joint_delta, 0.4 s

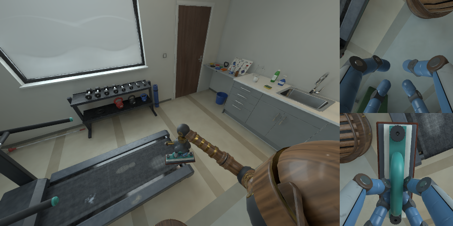R joints 70 38 -95 116 40 -107 98, 543 -245 1000, 0 0 -100, 52 -85 0, 4, tips 0 -14 175, 11 0 176, 0 9 175, -8 -2 175. L joints 37 75 99 140 -74 -96 -87, -6 593 1174, 0 0 -100, 0 -100 0, 40, tips 0 30 179, 30 0 179, 0 -29 179, -30 0 179. Torso joints 569. Base. Head -17 40. Camera 117 -25 1823, 73 -23 -65, -30 -95 0

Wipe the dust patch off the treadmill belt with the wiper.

R499500502503501497502496t500515491i477498484m500478484r522502484 L502500500499501500499501t500500500i500500500m500500500r500500500 B532461621
